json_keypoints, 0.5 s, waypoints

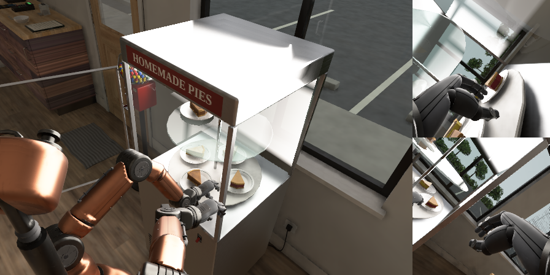R 435 -69 298, 46 -6 -89, 88 -10 46, 16, tips 13 25 105, 18 53 105, 4 54 105, -11 54 102. L 678 130 49, 62 -2 -79, -79 4 -62, 33, tips 14 -8 106, 18 -54 105, 4 -54 105, -11 -54 102. Camera -24 -434 1077, 58 53 -62, 71 -70 6
{"right": {"points": [380.6, -62.3, 404.4, 419.4, -67.7, 289.6, 451.3, -71.2, 306.2], "thumb": [13.0, 24.8, 104.7], "index": [17.7, 53.3, 105.1], "middle": [3.5, 53.7, 105.4], "ring": [-10.9, 54.3, 101.9]}, "left": {"points": [604.4, 132.6, 143.4, 657.8, 131.1, 32.8, 699.2, 129.0, 65.3], "thumb": [14.2, -8.3, 106.1], "index": [17.8, -53.5, 105.2], "middle": [3.7, -53.6, 105.4], "ring": [-10.6, -54.3, 102.3]}}

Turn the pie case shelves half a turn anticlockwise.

{"right": {"points": [380.4, -61.7, 404.4, 419.0, -67.1, 289.4, 451.2, -70.7, 306.2], "middle": [3.6, 53.8, 105.5]}, "left": {"points": [551.6, 238.1, 166.1, 611.4, 234.9, 60.5, 639.7, 232.7, 82.8], "thumb": [13.2, -24.3, 105.1], "index": [17.8, -53.0, 105.0], "middle": [3.7, -53.7, 105.5], "ring": [-10.5, -53.8, 102.3]}}
